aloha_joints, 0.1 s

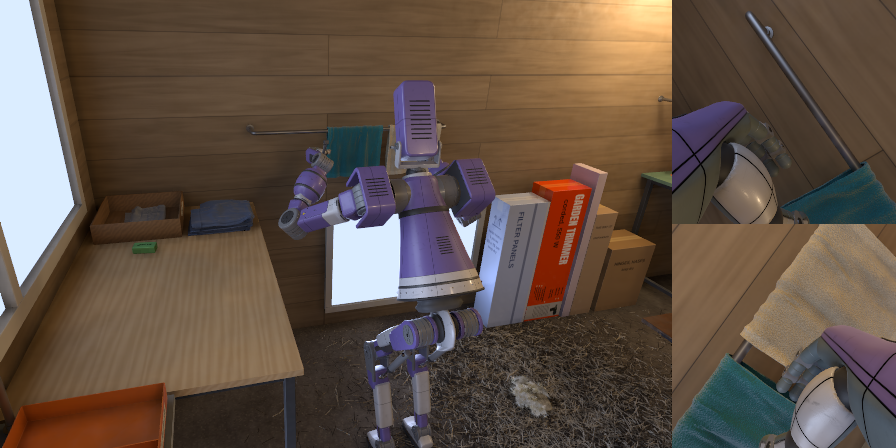R joints 71 32 -14 117 21 -61 114, 649 -177 321, 70 71 -6, 71 -71 -6, 43, tips 15 18 124, 21 76 125, 4 76 125, -12 76 121. L joints 76 43 -26 117 20 -57 128, 649 176 320, 70 -71 -7, -71 -71 6, 44, tips 15 -17 124, 21 -76 125, 4 -76 126, -13 -76 122. Torso joints 368. Base. Camera -1248 751 837, 87 -30 -40, -31 -95 2
[1.330, 0.755, -0.447, 2.041, 0.354, -1.002, 2.233, 0.46, 0.015, -0.017, 0.124, 0.021, -0.076, 0.125, 0.004, -0.076, 0.126, -0.013, -0.076, 0.122, 1.240, 0.565, -0.249, 2.040, 0.358, -1.071, 1.998, 0.45, 0.015, 0.018, 0.124, 0.021, 0.076, 0.125, 0.004, 0.076, 0.125, -0.012, 0.076, 0.121, 0.368, 0.000, 0.000, 0.000]

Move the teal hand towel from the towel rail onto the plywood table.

[1.329, 0.757, -0.446, 2.039, 0.357, -0.999, 2.232, 0.46, 0.015, -0.018, 0.124, 0.021, -0.076, 0.125, 0.004, -0.076, 0.125, -0.013, -0.076, 0.122, 1.242, 0.562, -0.251, 2.039, 0.355, -1.072, 1.998, 0.45, 0.015, 0.018, 0.124, 0.021, 0.076, 0.125, 0.004, 0.076, 0.125, -0.012, 0.076, 0.121, 0.368, -0.001, -0.001, -0.012]
